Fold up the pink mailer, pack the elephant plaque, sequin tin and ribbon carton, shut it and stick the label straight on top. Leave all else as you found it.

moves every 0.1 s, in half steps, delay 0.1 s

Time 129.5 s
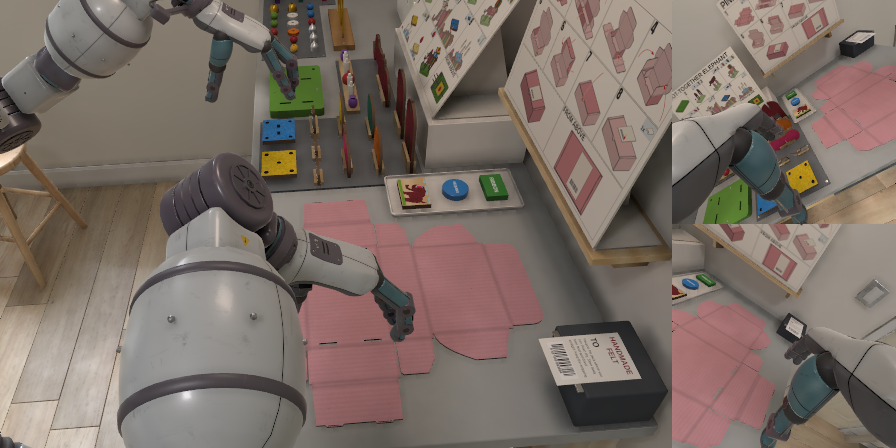C542 R502656369500600500600500508119t521486652i530630654m506630655e478613252 L462646495499600500400499492119t521513652i530370654m506370654e343654493

hold
R500492500e490520503 L500492500e497490504
R503472501499500498500e473546512 L500474500499500498500e491468509
R503452501501500497500e458552518 L502454499501500497500e488446511
R500442500501500497500e452540524 L502442499501500497500e491436512
R499440498e449530528 L500440500e493436513
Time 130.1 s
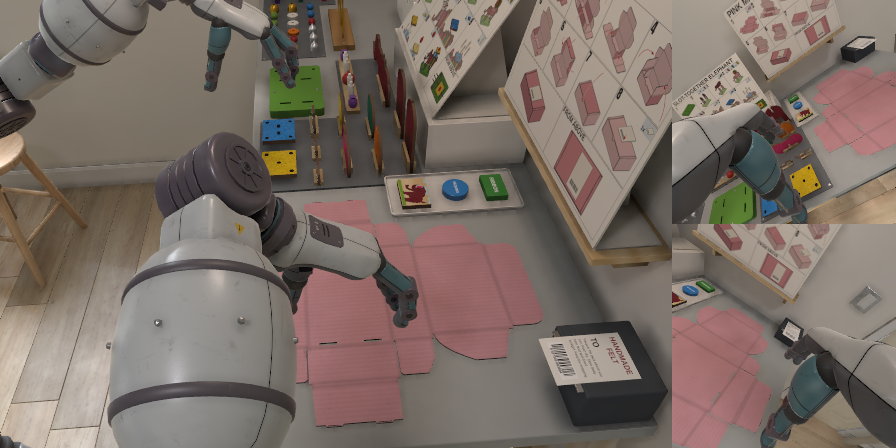C542 R503646369501600500600499508119t521486652i530630654m506630655e470622255 L462636495501600500400501492119t521513652i530370654m506370654e341644496

R500452500499500498500e452516526 L498450501e492444507
R500462500e452510524 L498460501500500500500e491448505
R498472501e444516528 L500470500e488452504
R497488499499500503500e436522525 L500484500499500503500e488456502
R497508499e444534526 L497502499500500504500e488470502
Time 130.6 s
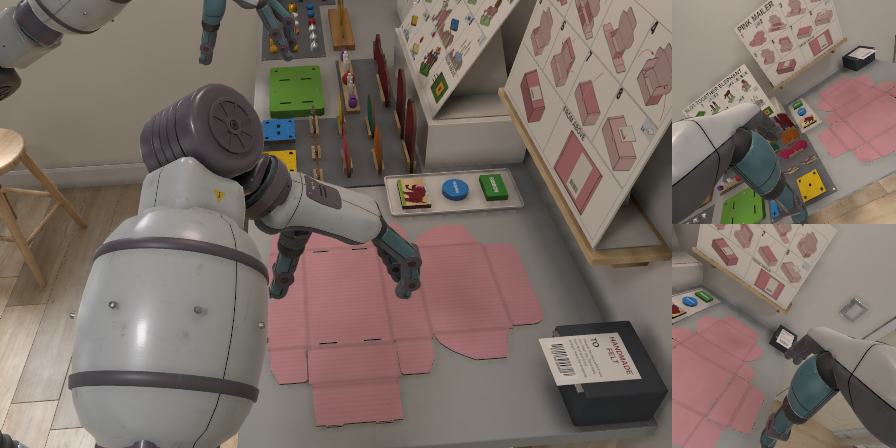C542 R503636369501600500600499508119t521486652i530630654m506630655e460625261 L462626495501600500400501493119t521513652i530370654m506370654e340632497

R497516499499500503500e468532517 L498510501e491488500
hold
hold
L502494499
hold
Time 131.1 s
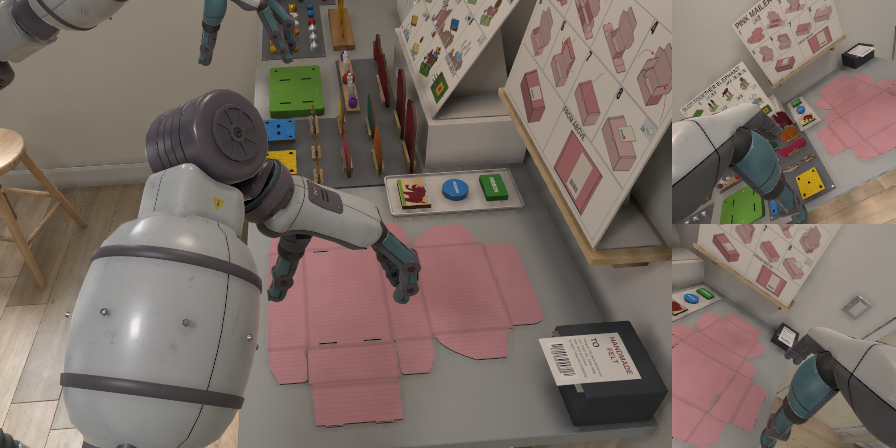C542 R502638369499600500600501509119t521486652i530630654m506630655e452630265 L462628495499600500400499492119t521513652i530370654m506370654e338628497

B500502500
B501507500
B501512500
B502517499
B502522499
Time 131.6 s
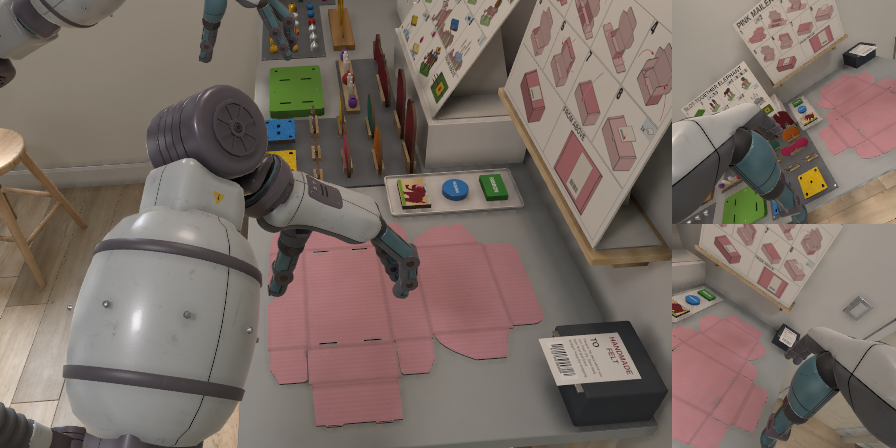C542 R502638372499600500600501509119t521486652i530630654m506630655e452630267 L462627498499600500400499492119t521513652i530370654m506370654e338628500

B503526499
B503529500
B503531500
B504534499
B504536499
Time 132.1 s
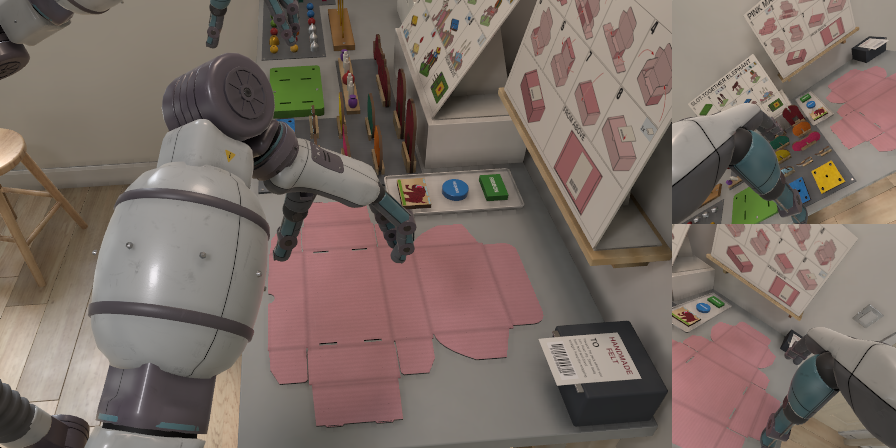C542 R503638387499600500600501508119t521486652i530630654m506630655e452630281 L463627513499600500400499493119t521513652i530370654m506370654e339628514

B504537499
B504537499
B504537499
B504536499
B504535499
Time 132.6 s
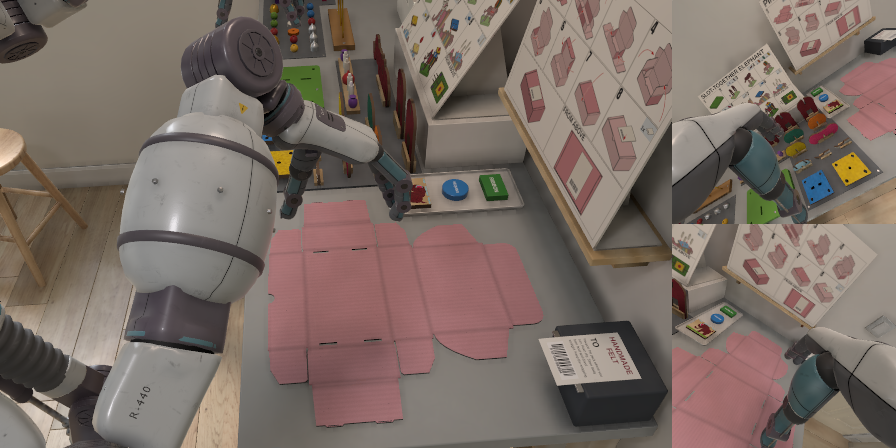C542 R503637409499600500600501508119t521486652i530630654m506630655e453630305 L464627535499600500400499493119t521513652i530370654m506370654e340628538

B503533499
B503530499
B503526499
B503522500
B502518500
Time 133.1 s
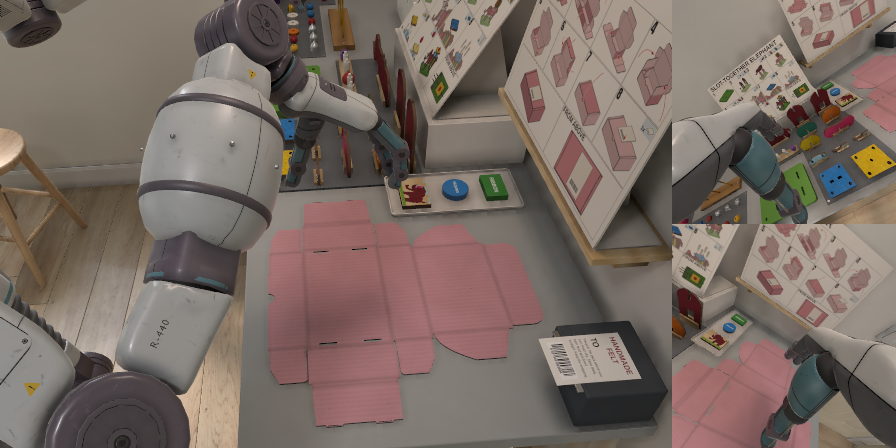C542 R504637423499600499600501508119t521486652i530630654m506630655e453630318 L465627550499600500400499493119t521513652i530370654m506370654e341628552

B501514500
B501509500
B500504500
hold
R500500496
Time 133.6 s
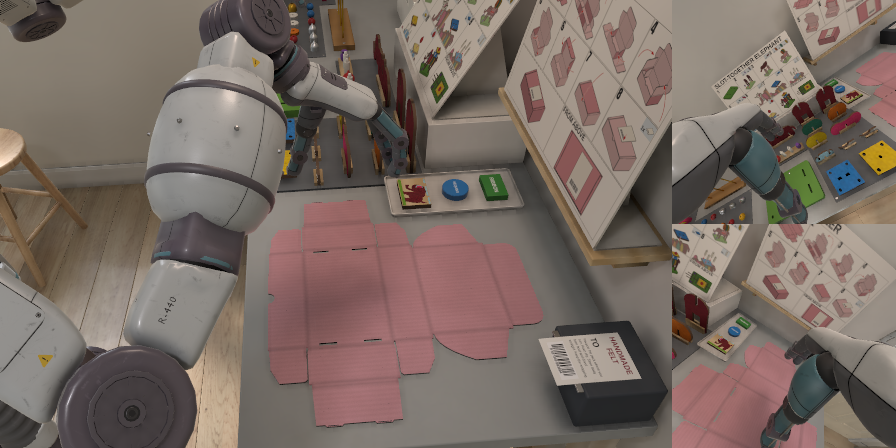C542 R504637429499600499600501508119t521486652i530630654m506630655e453630324 L465627555499600500400499493119t521513652i530370654m506370654e341628558

hold
hold
hold
hold
Ri498500500m500484500
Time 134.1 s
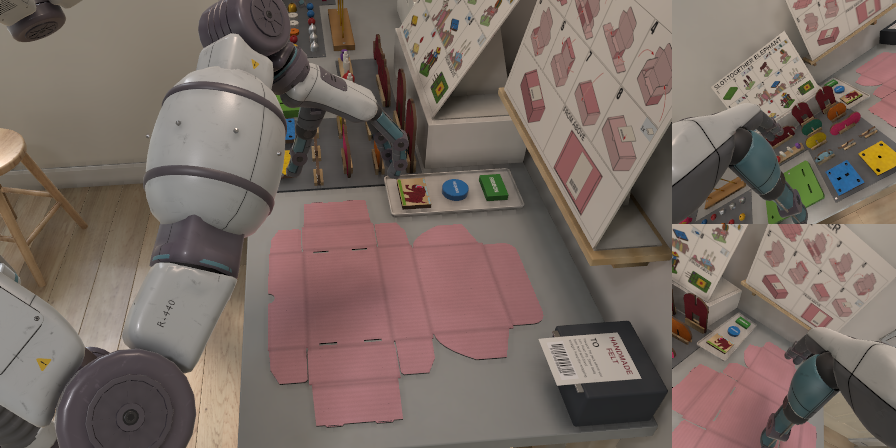C542 R504637428499600500600501508119t521486652i530630654m506630655e453630324 L465627555499600500400499493119t521513652i530370654m506370654e341628558

Ri495500500m500453488
Ri493500499m502433461
Ri494500499m503446442
Rm503474454
hold
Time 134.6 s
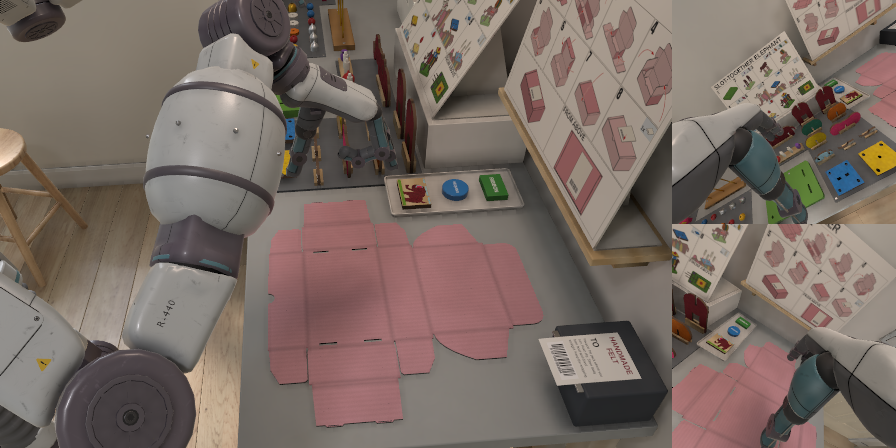C542 R504637428499600500600501508086t521486652i522629653m508557606e453630324 L465627555499600500400499493119t521513652i530370654m506370654e341628558

Rm500499494
hold
hold
Li498500500m500510500
Li496500500m500537493
Li493500499m501564468
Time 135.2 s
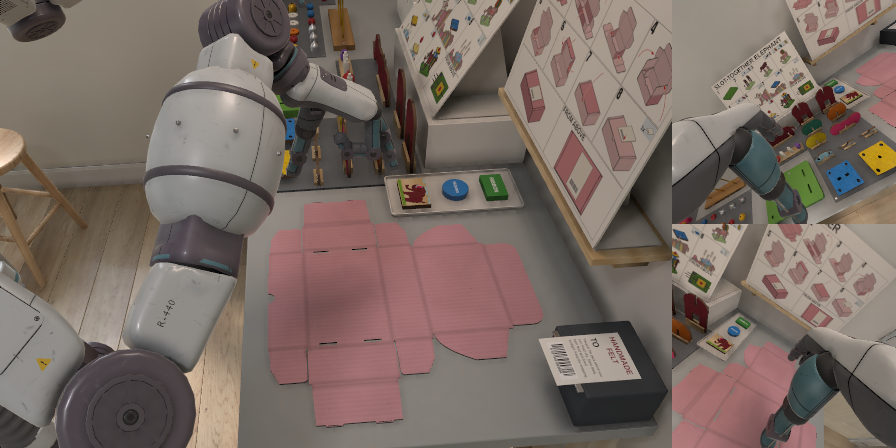C542 R504637428499600500600501508085t521486652i522629653m508555593e453630324 L465627555499600500400499493119t521514652i529370654m506377654e341628558

Li494500499m502560450
Lm503534450
hold
hold
Lm500501496
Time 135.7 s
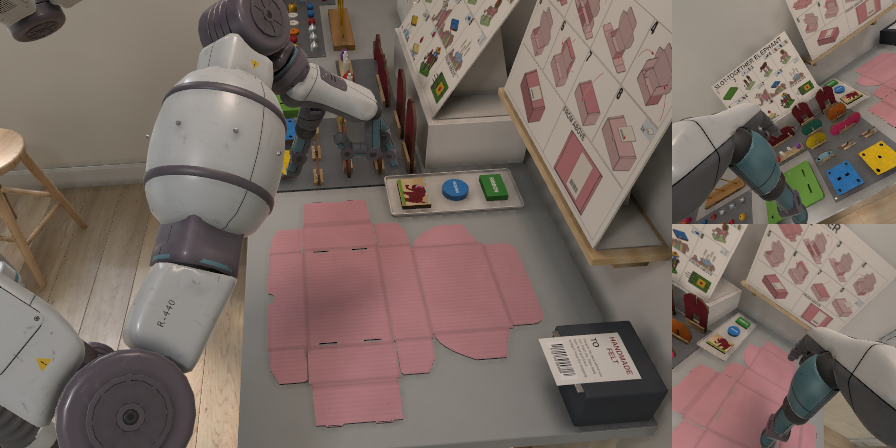C542 R504637428499600500600501508085t521486652i522629653m508555593e453630324 L465627555499600500400499493085t521514652i522371653m508445595e341628558

Rt500503501i500497501 Lt500497501i500503501
R508510485501500497500 L515512469500510500500t500498501i500502501
R519524464503500496500t500501500i500494502 L535530426500524500500t499500500i499504502
R528534451504500495500t500502500 L547540397500530500500t500498500
R531536447505498493500t500505501i500496501 L550540391500532500500t500495501i500506502
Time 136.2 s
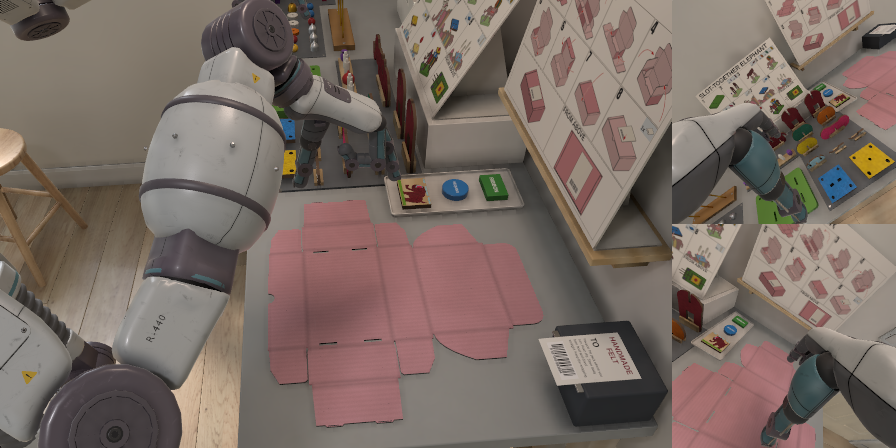C542 R506641424501600500600499507080t522489653i522625654m508555593e451631320 L470632545499600500400499505082t521512652i521374654m508446593e344628559

R529534448507498492500t500508501i500495500 L551542393500534500500t500485503i500514503m500500498e551510498
R525534450505500493500t500508502i500494501m500500499 L549544396499534498500t500497501i500501500m500499500e558516489
R526534452505500493500t499500500i499500500 L549542396497534499500t500497500i500500499e562520485
R528534451505500493500t499501500i499499500 L549542394497534499500t500495501i500502501m500500499e568524479
R529536448505500493500t500504499i500497499 L551536393497532499500t500504499i500496499m500501500e573528472
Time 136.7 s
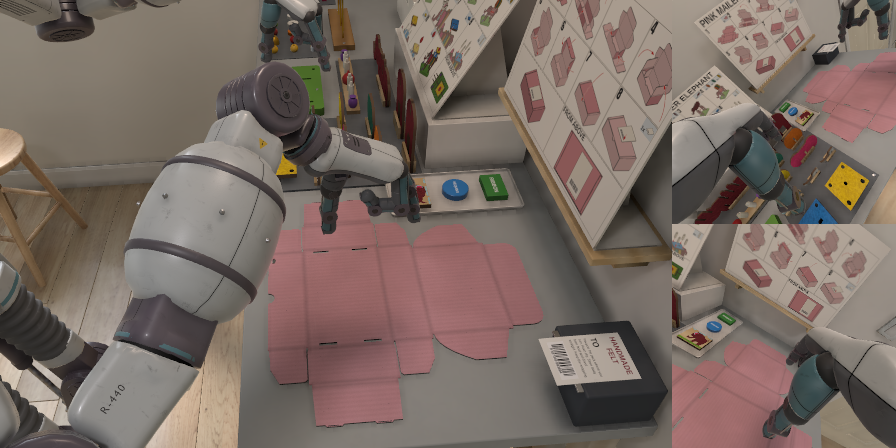C542 R514650410508600505599492508071t521496654i521619655m508555593e441633305 L483643516499600501406499535070t521503654i521381655m508445593e358630558

R529536448505500493500t500508499 L551528393499532498500t500502499i500500499m500500501e579530466
R527534449505498493500t500509500i500495500 L551520393499534498500t500501499e584528462
R525536450505498493500t500504500i500494500 L549522394497534499500t500497499i500503499e585528456
R527532449504500491500t500504500i500494500 L548532395497532499500t500494500i500504500e580530450
R527534449505500493500t500504500i500495500 L548552395499532498500t500496500i500505500e572534443
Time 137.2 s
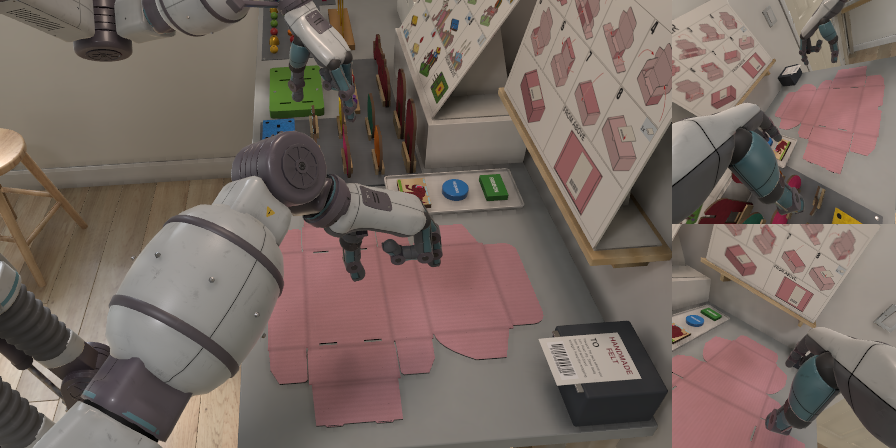C542 R522659397514599509599485509057t521505653i521611655m508555593e431632292 L496650488499600500421499562067t521502653i521383654m508445593e380637549

R528536451505500493500t500507500i500495500 L549562396499534498500t500495500i500506500e568534436
R528534451505500493500t500509500i500494500 L550562396499534498500t500496500i500505500
R527534449505500493500t500510500i500492500e470490466 L550556396499532498500t500493500i500505500
R527536449505500493500t500508500 L548550395500532500500t500496500i500505500
R527534449505500493500t500508500i500495500 L548542395499532498500t500496500i500505500
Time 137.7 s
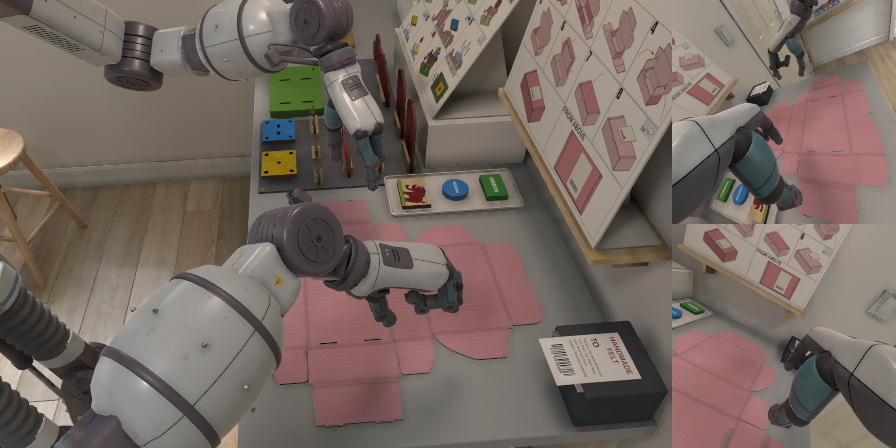C542 R531670382521597513597478508039t521518653i521601655m508555593e422630282 L511667456499600501447499585053t522493653i522392655m508445593e405646528

R525534450505498493500t500502500i500495500 L547540397499532498500t500497500i500505500
R519524464t500502500i500495500 L534528427499522498500t500496500
R508510485503500496500t500502500i500495500 L513510470t500496500
Rt501508499i501492499m500500499 L499502498t500501500
Rt500499500i500499500m500499500 Lt500493500i500510500m500500498
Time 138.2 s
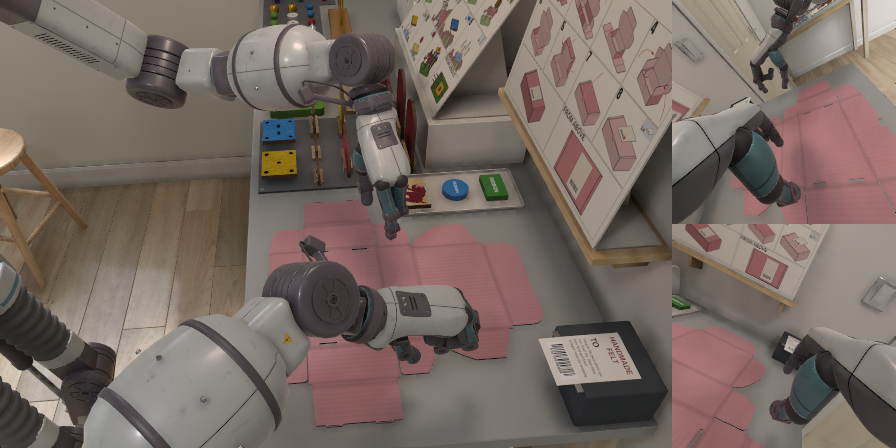C542 R535675374524596516596474508032t521522653i522594655m508555592e418630278 L518673441500600501461499592047t522488653i522397655m508445593e416646517

Rt500499500i500501500m500500501 L499500503t500499500i500501500m500501500
Lt500498500i500498500
Lm500500501
R502502499
hold
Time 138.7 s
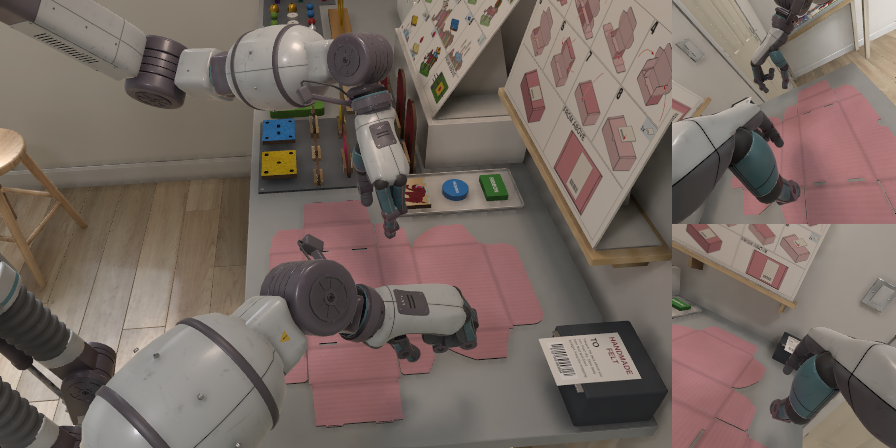C542 R535675374525596516596474508031t521523653i522594654m509555593e418630278 L518673441500600500461500592044t522486654i521398655m508446593e415646517

R500500500i500499500
hold
hold
R504510500500500496500 L504526500500508500500
R508520502500500491500 L512552501500514500500
R509528504500500491500 L513562500501514502500
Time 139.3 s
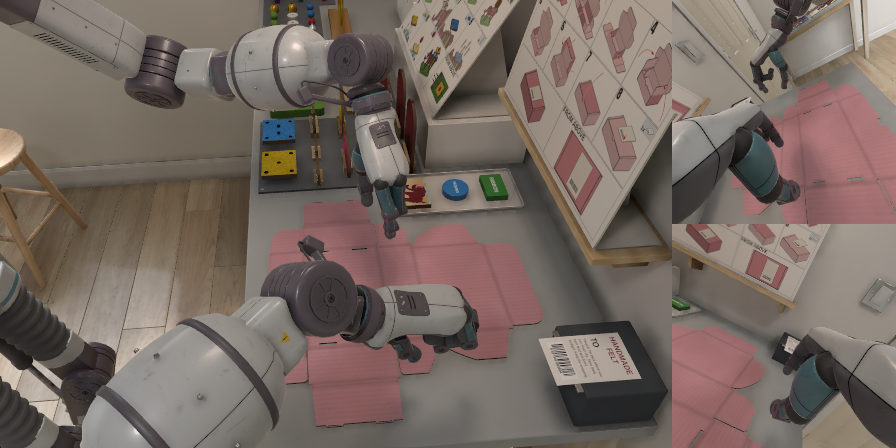C542 R536676375527595516596472508030t521523653i522593654m509555593e417632279 L518676441500600500465500594044t522486654i521398655m508446593e416647516

R508526502501502490500 L513556500500512500500
R506524503502502492500e489516508 L512552501500510500500
R502526504501500493500 L507548501500508500500
R504522503 L504536500500506500500
R503526501 L502532499
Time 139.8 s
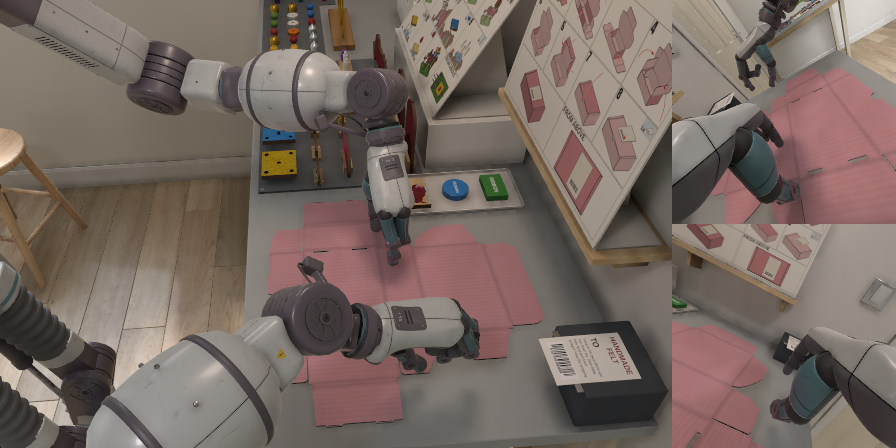C542 R538682375533593517594465507030t521523653i522593654m509555593e414636281 L521690441499600500473500596044t522486654i521398655m508446593e417648513

R503524501 L502528499
R500526500 L500526500
R499530503 L499528503
R501532506 L499532503500500500500t499499500
R506524511
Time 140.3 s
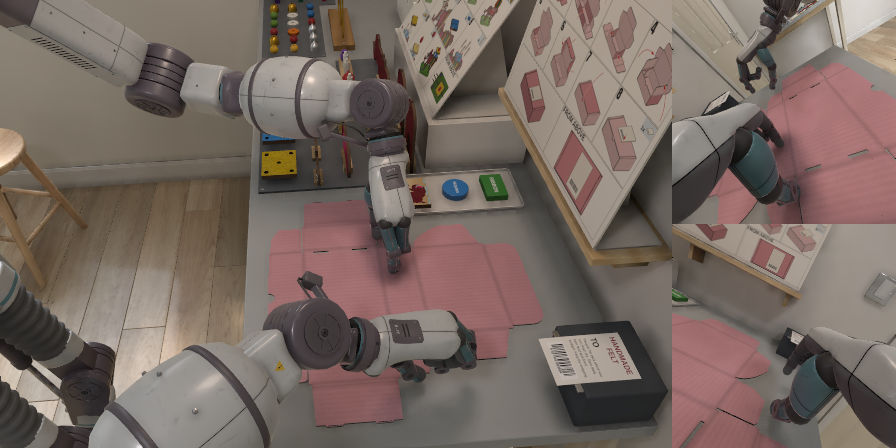C542 R537689376534593517593465507030t521523653i522593654m509555593e413639284 L521693441500600500475500597045t522487653i522399654m508446593e417648511

R506514515
R504508520 Lt499498500
R504508525 Li500498501
R506506519 Lt499498500
R506506511501500497500t504496501
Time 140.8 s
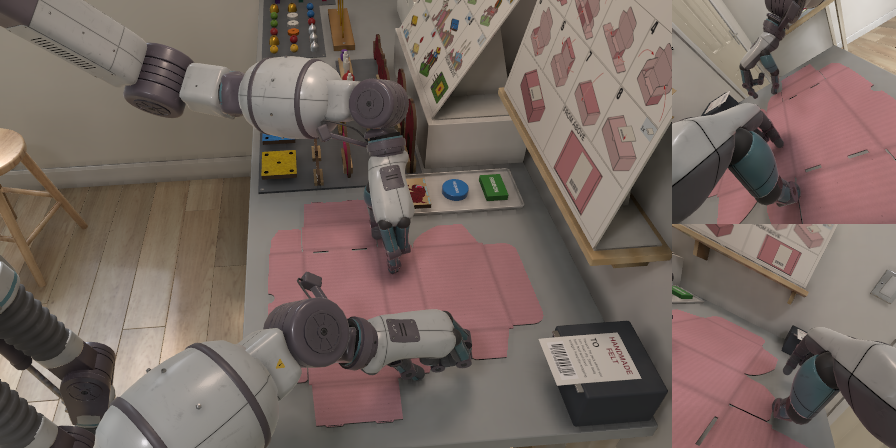C542 R537692380533593516593465507027t517526652i522593654m509555593e413642287 L521693441500600499475501597045t521488653i521399655m508446593e417648511

R507506508t507495501 Lt499497500i500497500
Rt508494501
R508506507504500498500t509494501
R507498505516496500500t510494502 Lt499497500i500496500
R506492503528492501500t511494502e493482474 Lt499496500
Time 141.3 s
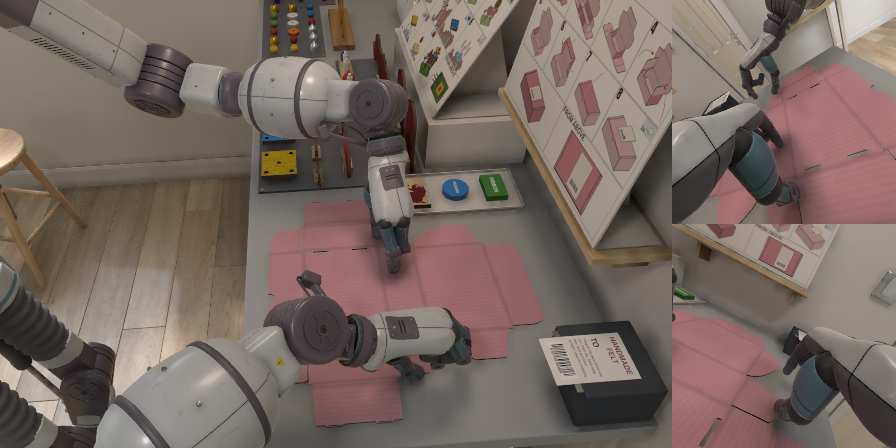C542 R537692380534592518593465508028t516525652i522593654m509555593e413641286 L521693441500600499475501597045t521487653i521399654m508446593e417648512

R506486503535488502500t512494502e495476469
R506484506538488502500t514495501e495476471
R504486507538488502500t516496501e497476474
R505488509538488502500t517496501e504474478
R504490512539488504500t519497501e510472481 Lt498495501
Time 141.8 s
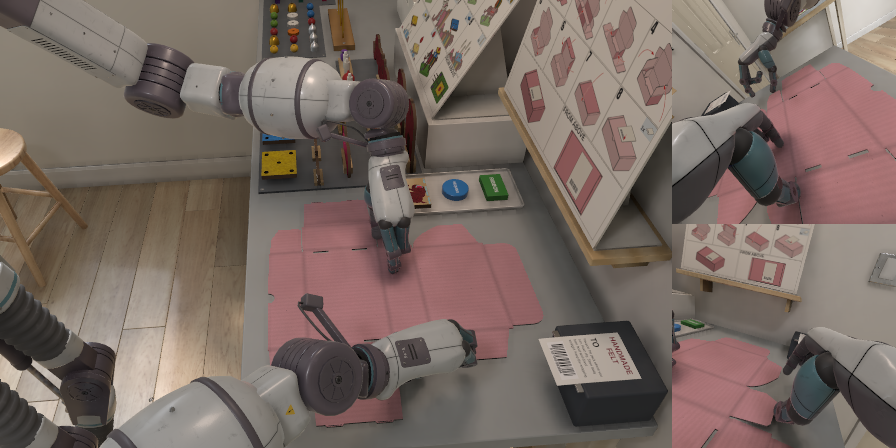C542 R538689379529585544593464508031t515522653i522593654m509555593e412635279 L521694441500600500475501597045t522488653i522399654m508446593e417648512

R504488516537488505500 Li499495501
R503486523531490503500t521498501
R503486530522496502500
R500496543505502502500 Lt498495499
R499496548491506500500t505498499
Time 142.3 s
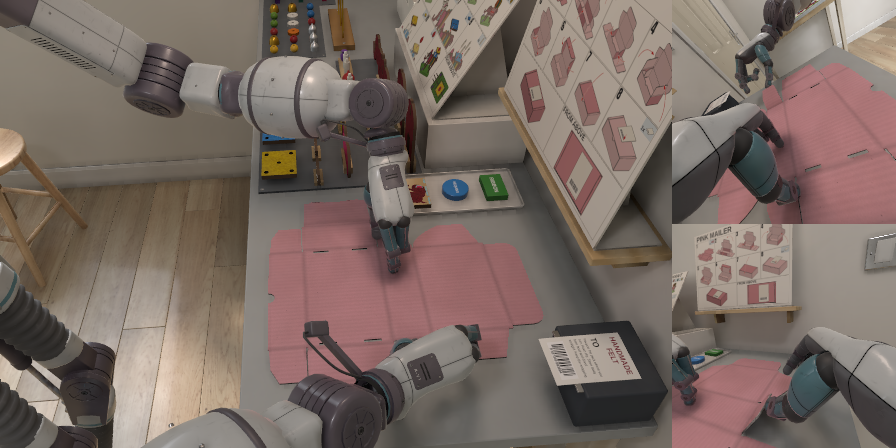C542 R537683382521571567593464508031t533522654i522593654m509555593e418625274 L521693441500600500475500597044t522486654i521398655m508446593e417648512

R498494551478510498500t501499499
R496498556473512496500t499500500
R497504561472512499500t496501500 Lt498496500
R498510560474512498500t495501500 L500532500503500501500
R501520556476510497500t493502500 Lt499496500i500496499
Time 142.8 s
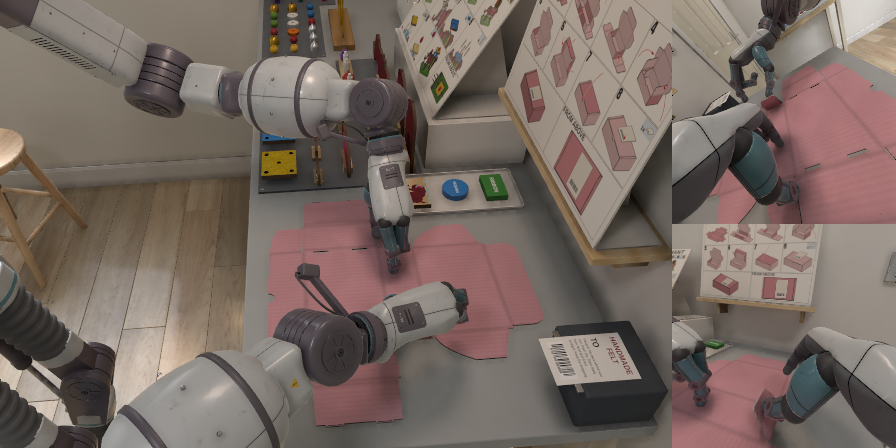C542 R536683397528582549593464507033t533520653i522593654m509555593e415643290 L521693441500600499475501597044t522486653i521398655m508446593e417648512

R500532550478508498500t492502500
R502536538486506499500t490502500 Lt500496501
R501534527t492502500 L500528500
R495510525t494501500 L500516500
R485484526498500501500t497500500 L496502500t500496500
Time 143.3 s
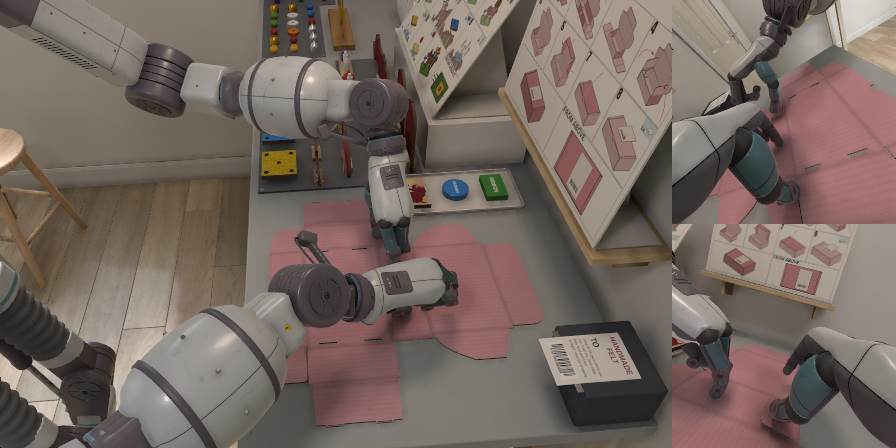C542 R535689407531587537593464507029t521524653i522593654m509555593e415650301 L521693441500600500475500597044t522486653i522397654m508446593e418648512

R464474517496502500500e491502496 L483492498t501497500
R438470499490504499500t500499500e473500480 L469484497i500498501
R416476484488504499500t501499500e459500470 L452484496t500502500i500502501
R411482471488504499500t502499500e451498463 L443490495t499503500i500504500
R416492459488504499500t503500500e448494453 L436498496
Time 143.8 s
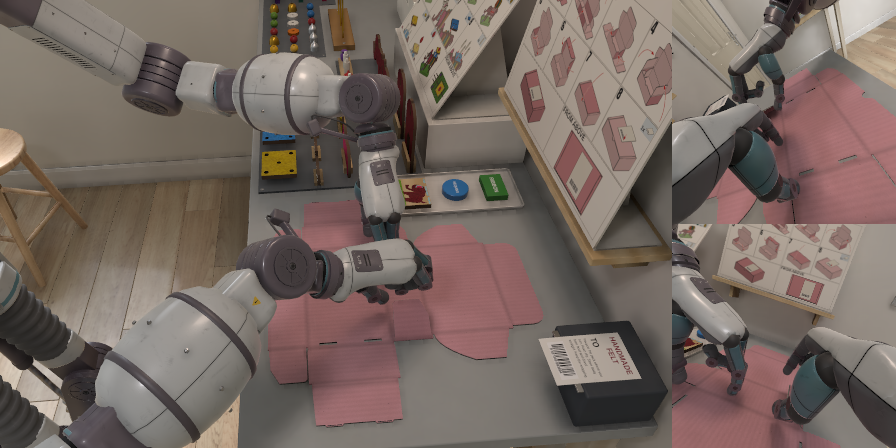C542 R521682407533590530593464507030t519523653i522593654m509555593e407651296 L514690441500600500475500597043t522484654i521395655m508446593e411650516

R423500446489504501500e446486447 L434502495
R429506436489504501500e445478441 L429508495
R437506429491504500500 L426504494
R444514421492502502500 L426508494e443514517
R448520417494502501500 L429512495
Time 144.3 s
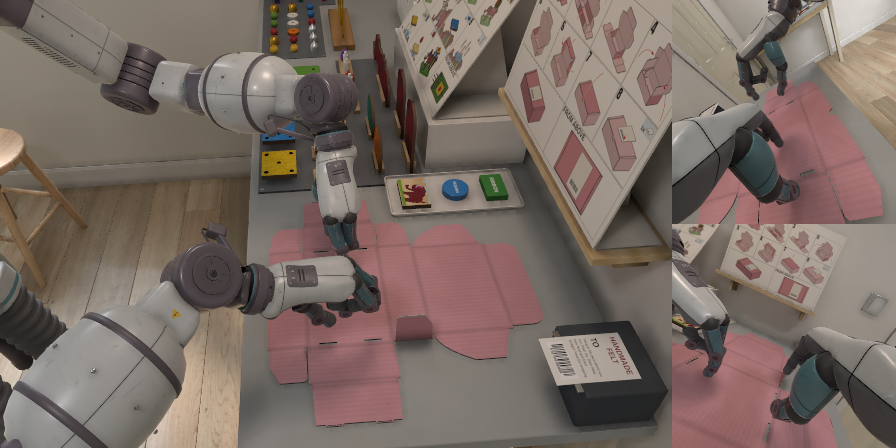C542 R502681391535592521593463507030t521523653i522593654m509555593e392645280 L495690439501600500475500597043t522486654i521398654m508446593e396653523

R456520415494502501500 L434512495
R462522421 L440514494
R476514452e474464460 L462510498
R490510482498500501500 L486506499
hold
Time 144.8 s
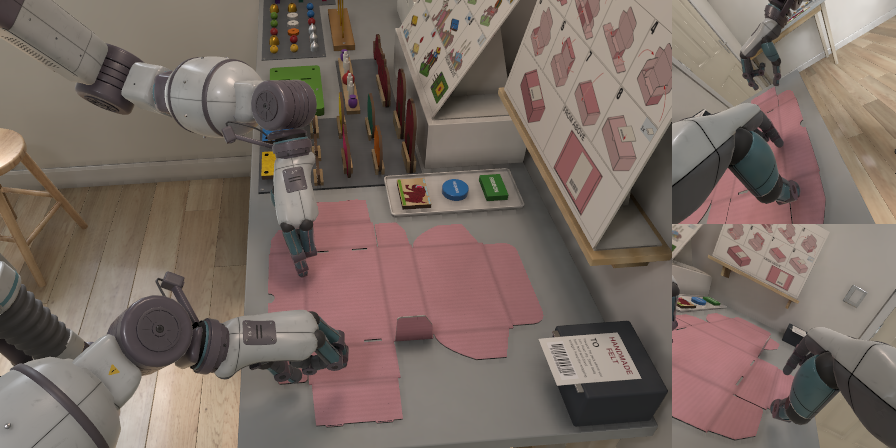C542 R492685373535592517593464507030t521523653i522593654m509555593e382635267 L481691438500600500475500597043t522486654i521398654m508446593e387654526

hold
hold
hold
L497502499
R496502502 L497504499
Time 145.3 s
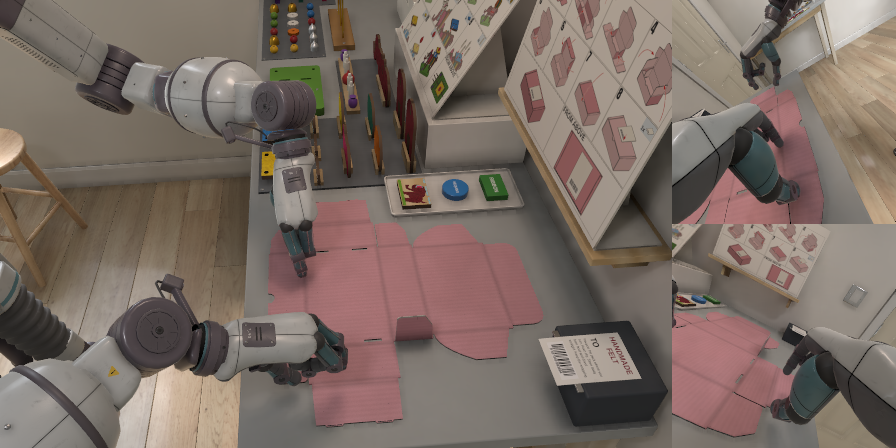C542 R492685373534592517593464507030t521523653i522593654m509555593e382635267 L481692438500600500475500597043t522486654i521398654m508446593e387654526

hold
hold
hold
R499508498 L500512500
R498514496 L500522500
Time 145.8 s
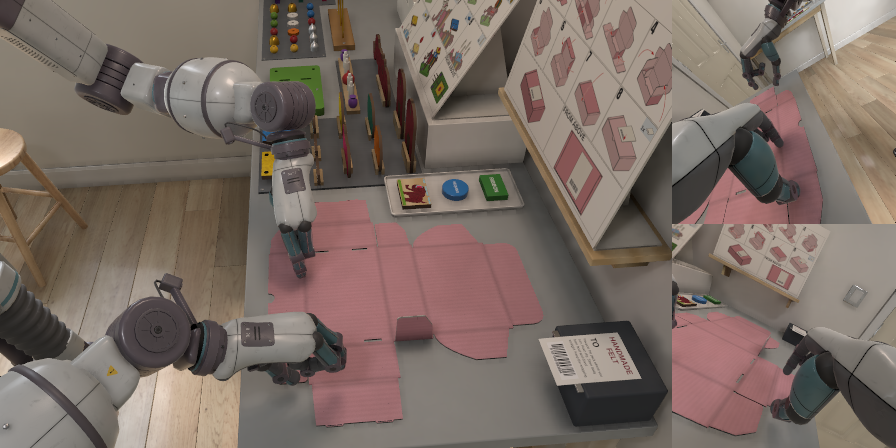C542 R492685373534592517593464507030t521523653i522593654m509555593e382636267 L481693438500600500475500597043t522486654i521398654m508446593e387654526

R496516497 L500526500
R496518497 L498528501
R499524498 L499532503
R502526504 L499534503
R504520512
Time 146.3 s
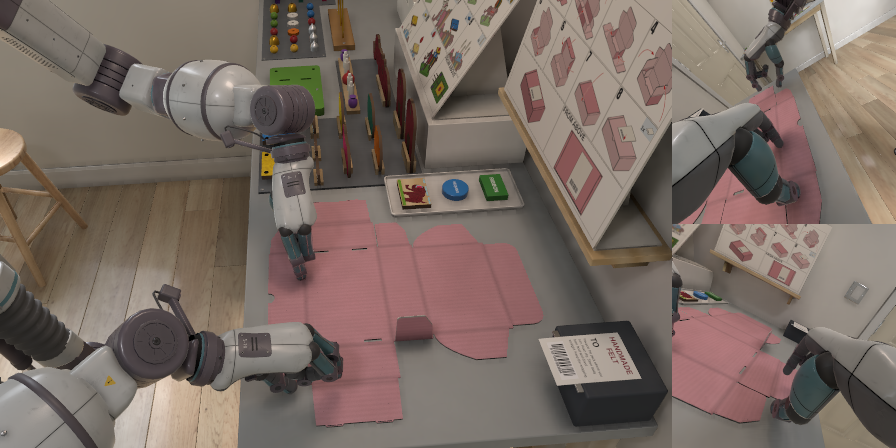C542 R491691373534592517593464507030t521523653i522593654m509555593e380637269 L481693438500600500475500597044t521487653i521399654m508446593e387654526

R504514516 Lt500499500i501498501
R504508520t501499500
R504506525t502497501
R505506518t502495501
R506506511t506494501 Li501497501
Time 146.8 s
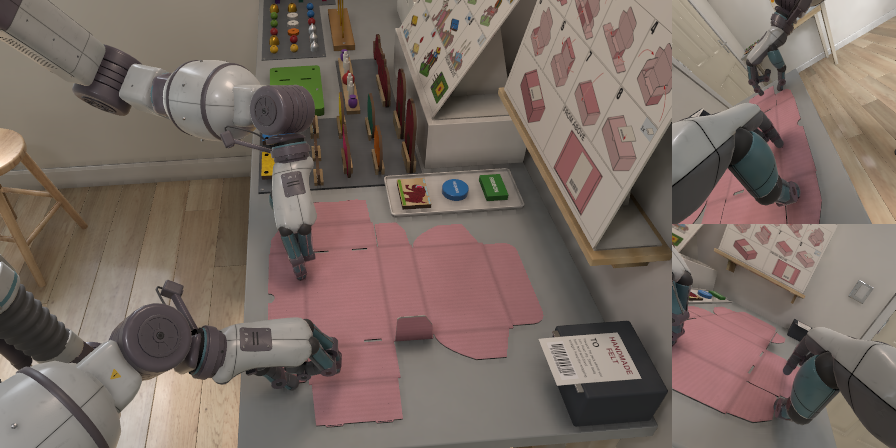C542 R490692377534593516593465508026t516527652i522593654m509555593e381640272 L481693438500600500475500597044t521487653i521399654m508446593e387655526

Rt508493501 Lt500498500
Rt509493502
R506504506504500500500t511492502 Li501496501
R506496503523494501500t512492502e490478478
R507486501544486501500t513492502
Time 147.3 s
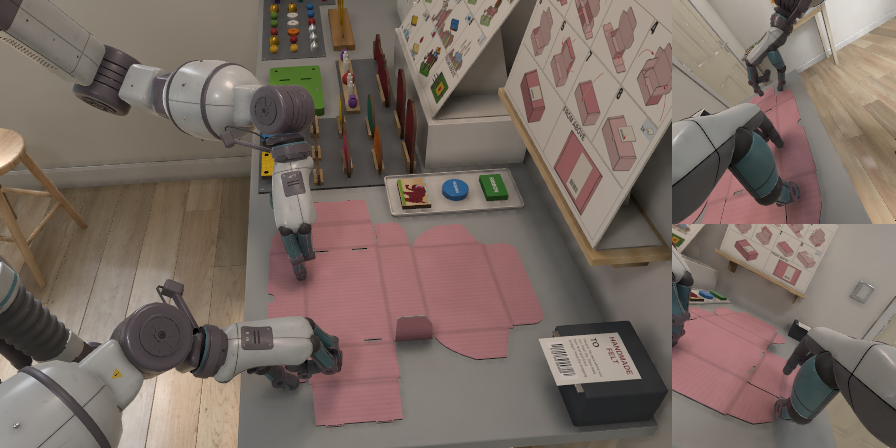C542 R491691377533593519593465508028t515525652i522593654m509555593e381640272 L481693438501600499475501597044t521487653i521399655m508446593e387655526

R506482499554482503500t515493501 Lt500497500i501496500
R505482502556480504500t517496501
R505480509554482503500t519497501 Lt500496501i500494500
R502478517548486504500t520499501
R500480530529494503500t522500501
